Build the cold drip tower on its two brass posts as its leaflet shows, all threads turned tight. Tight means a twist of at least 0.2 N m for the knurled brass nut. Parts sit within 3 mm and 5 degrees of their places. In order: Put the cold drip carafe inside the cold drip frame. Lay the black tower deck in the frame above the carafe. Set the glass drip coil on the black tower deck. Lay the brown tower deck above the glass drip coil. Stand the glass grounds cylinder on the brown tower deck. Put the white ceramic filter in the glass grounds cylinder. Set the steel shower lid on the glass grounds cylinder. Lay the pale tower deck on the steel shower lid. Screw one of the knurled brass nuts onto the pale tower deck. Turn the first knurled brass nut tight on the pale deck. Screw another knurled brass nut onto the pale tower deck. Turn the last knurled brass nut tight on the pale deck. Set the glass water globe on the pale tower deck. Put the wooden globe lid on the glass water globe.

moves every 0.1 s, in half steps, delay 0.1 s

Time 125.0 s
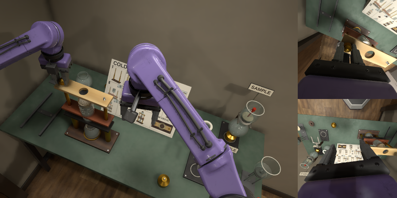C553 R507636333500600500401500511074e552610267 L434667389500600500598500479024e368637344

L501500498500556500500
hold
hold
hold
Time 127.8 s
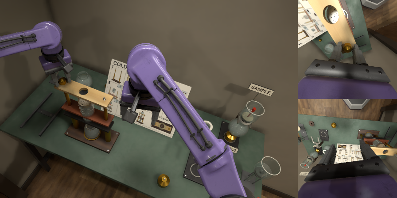C553 R507636332500600500401500511074e552610267 L434667389500600500422500438035e376606328

L498500499500472500500e503496495
L500500500500532500500
L500500500500586500500
L500500500500616500500e470530524
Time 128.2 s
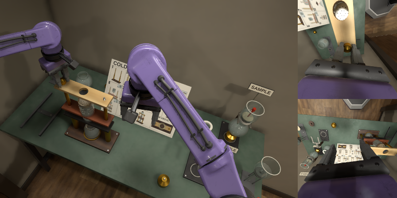C553 R507636332500600500401500511074e552610267 L434667389500600500429500429025e378604326

L500500500501630498500
L500500500500634500500
L500500500500634500500e476538525
L502500501500632500500
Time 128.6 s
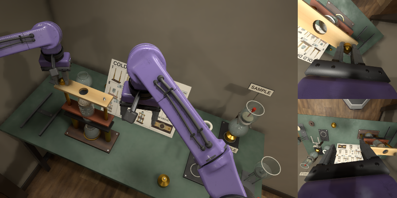C553 R507636332500600500401500511074e552610267 L434667389500600500400500502025e373609331

L502500501500632500500e479542525
L502500501500632500500
L503500499500634500500e485542521
L503500499500632500500
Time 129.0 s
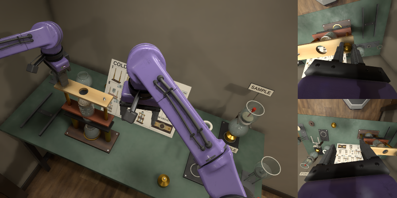C553 R507636332500600500401500511074e552610267 L433667389500600500434500575025e370616335

L503500499500632500500
L503500499501632498500e489540519
L503500499501634498500
L503500499500634500500
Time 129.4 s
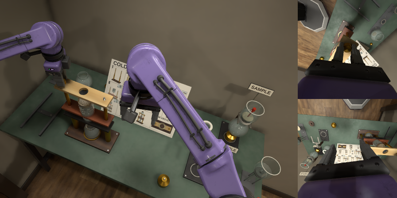C553 R507636332500600500401500511074e552610267 L433668389500600500511500599025e368623338

L503500499500634500500e498538515
L503500499500632500500
L503500499501632498500e500544516
L502500497501632498500
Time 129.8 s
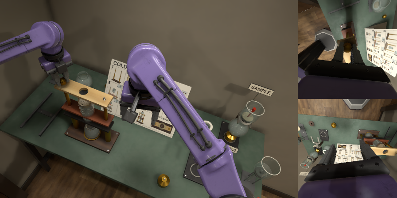C553 R507636332500600500401500511074e552610267 L433668389500600500581500558025e367630341

L502500497500634500500e504544514
L502500497500630500500
L501500498500614500500
L501500498501592498500
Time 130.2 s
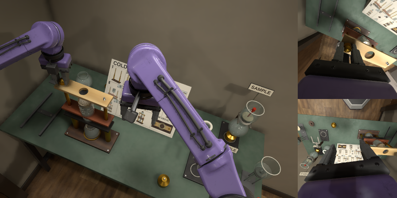C553 R507636333500600500401500511074e551610267 L434668389500600500598500480025e368637343

L501500498501556498500
L501500498500526500500
hold
hold
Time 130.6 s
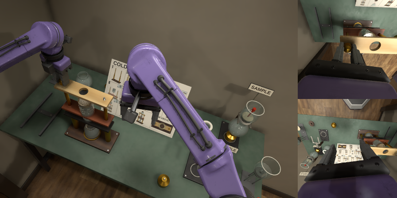C553 R507636332500600500401500511074e551610267 L434668389500600500586500449025e368640344

L501500498500500500500
L501500498500496500511
L501500498500472500500e498500499
L500500500500442500500
L500500500500408500500
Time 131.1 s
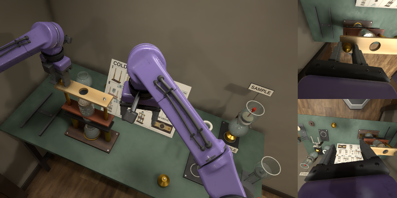C553 R507636332500600500401500511074e551610267 L434668389500600500588500453036e368640344

L500500500500386500500e494466490
L498498499500372500500
L498498499498368499500e495464488
L500498500501366498500
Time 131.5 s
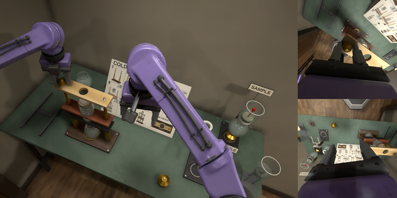C553 R507636332500600500401500511074e551610267 L434668389500600500599500517036e367635343

L500500500501368498500
L500500500500368500500e501464487
L500498500498368499500
L500498500498368499500
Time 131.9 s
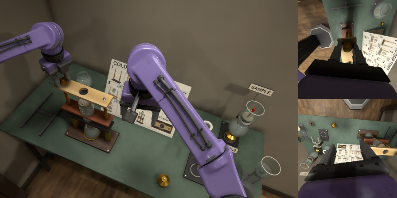C553 R507636332500600500401500511074e552610267 L434668389500600501554499584036e367628340

L500500500500368500500e506464482
L500500500500368500500
L501500498500368500500e508468482
L500498500500368500500
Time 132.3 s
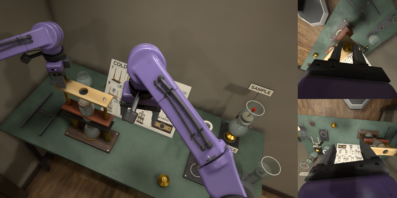C553 R507636332500600500401500511074e552610267 L434668389500600500474500596036e368621337

L498498499498368499500
L500498500501366498500e515462479
L500498500501366498500
L500500500500368500500e519466479
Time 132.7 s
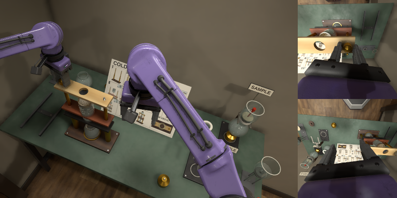C553 R507636332500600500401500511074e551610267 L434668389500600500411500545036e371614333

L500500500498368499500
L500500500498368499500e525468477
L500498500501370498500
L500498500500386500500
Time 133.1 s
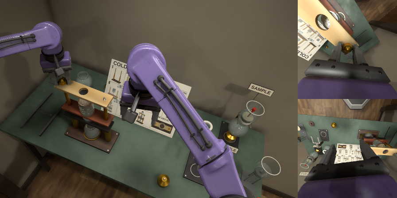C553 R507636332500600500401500511074e552610267 L434668389500600500407500464036e375608329

L498498499500414500478e520480482
L500500500500472500500
L500500500500532500500
L500500500500586500500e477522519
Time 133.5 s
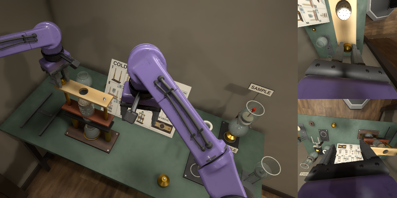C553 R507636332500600500401500511074e552610267 L434668389500600500440500420025e379604326

L500500500500616500500
L500500500500630500500e468536527
L500500500500632500500
L502500501500632500500
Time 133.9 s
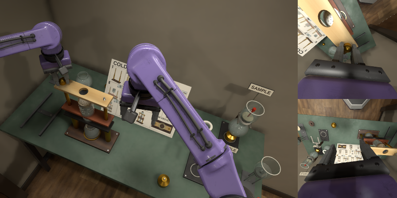C553 R507636332500600500401500511074e552610267 L434668389500600500404500471025e374608330

L502500501500632500500e479538525
L502500501500632500500
L502500501500634500500e481542524
L502500501500634500500
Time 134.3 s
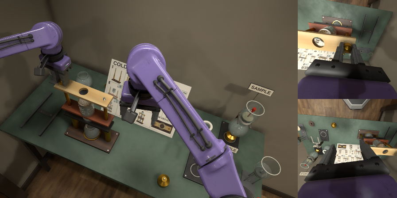C553 R507636332500600500401500511074e552610267 L433668389500600500414500551025e370615334

L502500501500634500500
L503500499501632498500e489540519
L503500499501632498500
L503500499500632500500e493544519
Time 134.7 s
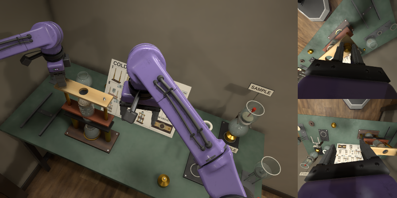C553 R507636332500600500401500511074e552610267 L433668389500600500480500598025e368621337

L503500499500632500500
L503500499501634498500
L503500499501634498500e498540515
L503500499500634500500
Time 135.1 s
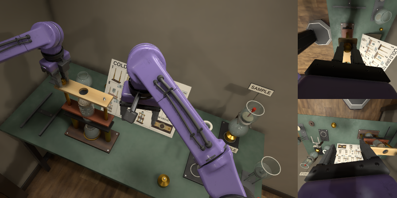C553 R507636332500600500401500511074e552610267 L433668389500600500559500581025e367629340

L503500499500632500500
L501500498501632498500e502540513
L501500498501630498500
L501500498501614498500e505540512
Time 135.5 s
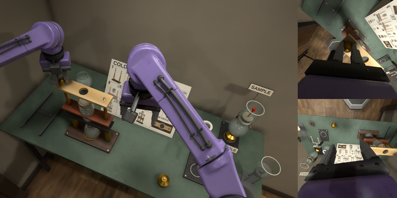C553 R507636332500600500401500511074e552610267 L434668389500600500599500510025e367635343

L501500498500592500500
L501500498500556500500
L501500498501526498500
hold
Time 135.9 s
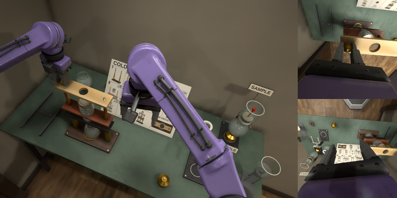C553 R507636332500600500401500511074e551610267 L434668389500600500588500452025e368641345

hold
L501500498500500500500
L501500498500496500511
L501500498500472500500
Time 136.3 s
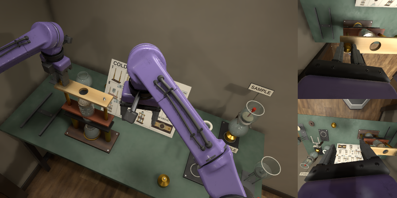C553 R507636332500600500401500511074e552610267 L434668389500600501586500449025e368641345

L501500498500442500500
L500500500500408500500e495474493
L498500499498386499500
L497500501498372499500e494468490
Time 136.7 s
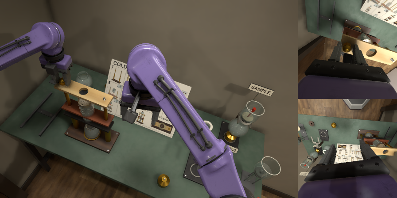C553 R507636332500600500401500511074e552610267 L434668389500600501599500486036e368638344

L499498502500368500500
L500498500500366500500
L500498500500366500500e499462486
L501498498500368500500
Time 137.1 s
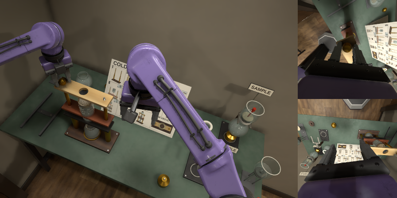C553 R507636332500600500401500511074e552610267 L434668389500600500577500564036e367631342

L500500500500368500500e501470487
L500500500501368498500
L500500500499368497500
L500498500498368499500e508462482
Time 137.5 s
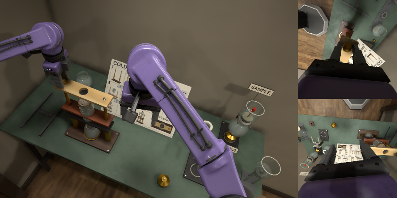C553 R507636332500600500401500511074e552610267 L434668389500600501505499600036e367625339

L500498500498368499500
L500500500500368500500e511464481
L500500500500368500500
L500500500500368500500e515464479
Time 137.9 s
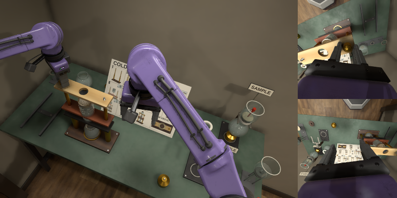C553 R507636332500600500401500511074e552610267 L434668389500600501429500571036e369618335

L500498500500366500500
L501498498498366499500e519466479
L500498500498368499500
L500498500501368498500e523468476
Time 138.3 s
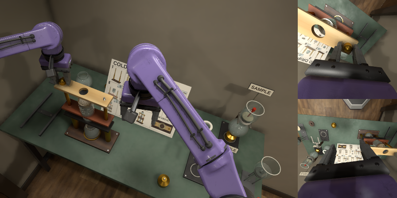C553 R507636332500600500401500511074e552610267 L434668389500600500400500494036e373611331

L500500500500370500500
L498500499500386500500
L498498499500414500478
L500498500500472500500e503494495
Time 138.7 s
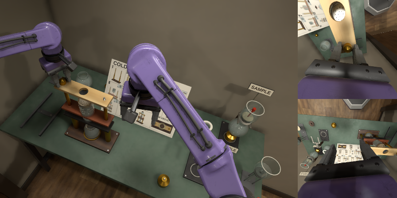C553 R507636332500600500401500511074e552610267 L434668389500600500432500426035e378605327

L502500501501532498500
L500500500500586500500
L500500500500616500500e470530524
L500500500500630500500
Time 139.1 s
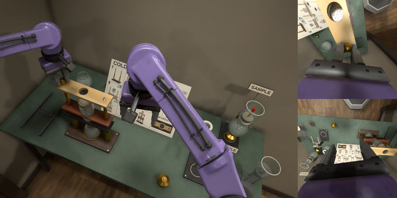C553 R507636332500600500401500511074e552610267 L434668389500600500418500443024e377605327

L500500500500632500500e470540527
L502500501500634500500
L502500501500632500500e479540525
L502500501500632500500
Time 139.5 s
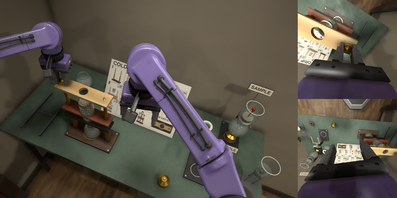C553 R507636332500600500401500511074e552610267 L434668389500600500402500522024e372612332

L502500501500632500500e482540522
L502500501500634500500
L502500501500634500500e486540520
L502500501500632500500
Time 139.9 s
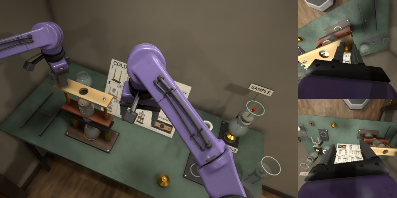C553 R507636332500600500401500511074e552610267 L434668389500600500451500587024e369619336

L502500501500632500500e490540517
L502500501500632500500
L502500501501634498500e493542517
L502500501501634498500
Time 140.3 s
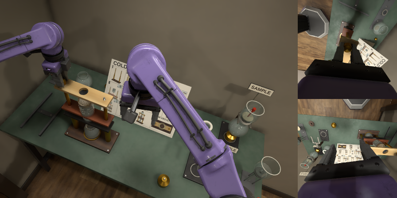C553 R507636332500600500401500511074e552610267 L434668389500600500531500595024e367625339

L502500501501634498500e497542517
L502500501500632500500
L502500501500632500500e502540513
L502500501500632500500
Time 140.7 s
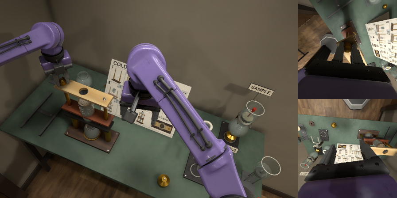C553 R507636332500600500401500511074e552610267 L434668389500600500592500540024e367632342

L500500500500630500500e505542512
L500500500501614498500
L500500500501592498500
L502500501501556498500
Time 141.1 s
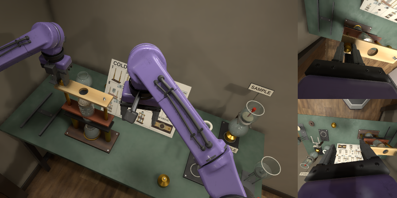C553 R507636332500600500401500511074e551610267 L434668389500600500594500465024e368639344

L502500501501526498500
hold
hold
L500500500500500500500
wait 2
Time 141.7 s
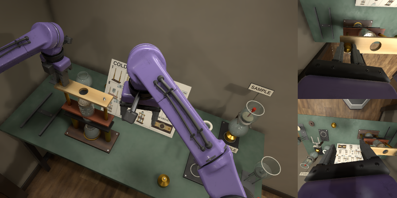C553 R507636332500600500401500511074e552610267 L434668389500600500586500449024e368641344

L500500500500472500511
L500500500500442500500e498486496
L501500498500406500500
L501500498500384500500e494468490
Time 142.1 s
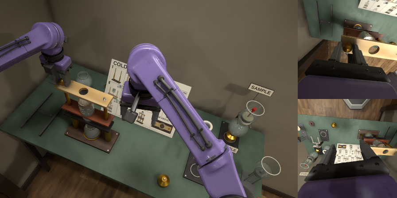C553 R507636332500600500401500511074e552610267 L434668389500600500595500469035e368639344

L500498500500372500500
L500498500501368498500e494468490
L500498500501368498500
L500500500500368500500
